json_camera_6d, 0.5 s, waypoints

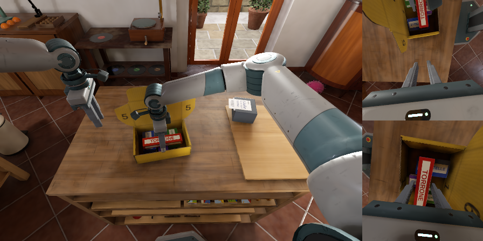R -88 88 755, 0 66 75, -19 -74 64, 57. L -315 -1 630, 0 66 75, 19 73 -65, 30. Base. Head -9 49. Camera 688, 0 -66 -75
{"right": {"position": [-0.088, 0.088, 0.755], "rotation": [-0.981, 0.143, -0.129, -0.193, -0.740, 0.644], "gripper": 0.057}, "left": {"position": [-0.315, -0.001, 0.630], "rotation": [0.982, -0.142, 0.128, 0.191, 0.734, -0.652], "gripper": 0.030}, "base": [0.000, 0.000, 0.000], "head": [-0.150, 0.851]}

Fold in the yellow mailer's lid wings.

{"right": {"position": [-0.057, 0.018, 0.691], "rotation": [-0.981, 0.143, -0.128, -0.192, -0.740, 0.645], "gripper": 0.057}, "left": {"position": [-0.266, -0.049, 0.635], "rotation": [0.982, -0.140, 0.130, 0.191, 0.725, -0.661], "gripper": 0.030}, "base": [0.000, 0.000, 0.000], "head": [-0.152, 0.850]}
